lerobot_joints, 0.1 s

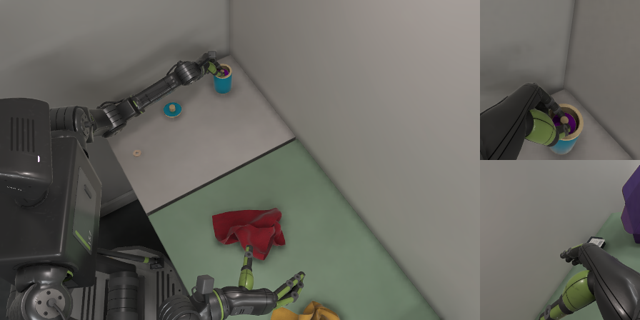R joints 51 55 -24 130 -134 70 -62, 510 -176 1245, 52 79 -33, 83 -56 -5, 96, tips 15 -12 123, 21 106 124, 4 106 125, -13 107 122, -28 104 102. L joints 5 36 26 85 0 -61 93, 457 667 895, 64 10 -76, 16 -99 0, 4, tips 16 -33 124, 16 -59 126, 7 -45 63, -10 -42 56, -22 -41 51. Torso joints 467. Base. Camera 397 -431 2118, 7 50 -86, 100 -10 2
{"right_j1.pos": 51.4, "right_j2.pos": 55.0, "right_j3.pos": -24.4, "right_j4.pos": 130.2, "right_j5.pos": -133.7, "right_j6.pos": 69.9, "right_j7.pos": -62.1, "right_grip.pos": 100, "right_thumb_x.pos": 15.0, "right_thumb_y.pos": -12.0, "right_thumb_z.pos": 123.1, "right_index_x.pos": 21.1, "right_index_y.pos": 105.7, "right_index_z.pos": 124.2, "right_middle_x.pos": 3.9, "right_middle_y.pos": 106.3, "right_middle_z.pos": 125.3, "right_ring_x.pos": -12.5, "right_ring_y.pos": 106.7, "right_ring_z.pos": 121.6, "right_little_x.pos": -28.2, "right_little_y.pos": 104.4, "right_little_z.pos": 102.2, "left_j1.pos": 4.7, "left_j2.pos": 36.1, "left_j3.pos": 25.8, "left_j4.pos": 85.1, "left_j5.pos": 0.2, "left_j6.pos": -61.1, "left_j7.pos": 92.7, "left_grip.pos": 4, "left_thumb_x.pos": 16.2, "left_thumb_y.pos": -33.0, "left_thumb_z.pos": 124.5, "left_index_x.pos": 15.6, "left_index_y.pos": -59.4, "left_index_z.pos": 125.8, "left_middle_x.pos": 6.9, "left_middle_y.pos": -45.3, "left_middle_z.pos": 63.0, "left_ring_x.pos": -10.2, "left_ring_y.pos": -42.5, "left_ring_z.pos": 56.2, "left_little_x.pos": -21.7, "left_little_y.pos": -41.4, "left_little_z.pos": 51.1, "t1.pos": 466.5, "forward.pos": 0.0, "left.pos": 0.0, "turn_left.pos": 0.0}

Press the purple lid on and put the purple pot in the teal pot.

{"right_j1.pos": 51.4, "right_j2.pos": 55.0, "right_j3.pos": -24.4, "right_j4.pos": 130.2, "right_j5.pos": -133.7, "right_j6.pos": 69.9, "right_j7.pos": -62.1, "right_grip.pos": 100, "right_thumb_x.pos": 14.9, "right_thumb_y.pos": -12.0, "right_thumb_z.pos": 123.1, "right_index_x.pos": 21.1, "right_index_y.pos": 105.6, "right_index_z.pos": 124.3, "right_middle_x.pos": 3.9, "right_middle_y.pos": 106.3, "right_middle_z.pos": 125.3, "right_ring_x.pos": -12.6, "right_ring_y.pos": 106.7, "right_ring_z.pos": 121.6, "right_little_x.pos": -28.2, "right_little_y.pos": 104.3, "right_little_z.pos": 102.2, "left_j1.pos": 4.7, "left_j2.pos": 36.1, "left_j3.pos": 25.8, "left_j4.pos": 85.2, "left_j5.pos": 0.2, "left_j6.pos": -61.2, "left_j7.pos": 92.7, "left_grip.pos": 0, "left_thumb_x.pos": 16.2, "left_thumb_y.pos": -37.1, "left_thumb_z.pos": 123.5, "left_index_x.pos": 16.1, "left_index_y.pos": -54.9, "left_index_z.pos": 124.3, "left_middle_x.pos": 6.9, "left_middle_y.pos": -45.4, "left_middle_z.pos": 63.2, "left_ring_x.pos": -10.3, "left_ring_y.pos": -42.5, "left_ring_z.pos": 55.9, "left_little_x.pos": -21.2, "left_little_y.pos": -41.4, "left_little_z.pos": 51.2, "t1.pos": 466.5, "forward.pos": 0.0, "left.pos": -0.1, "turn_left.pos": 0.0}
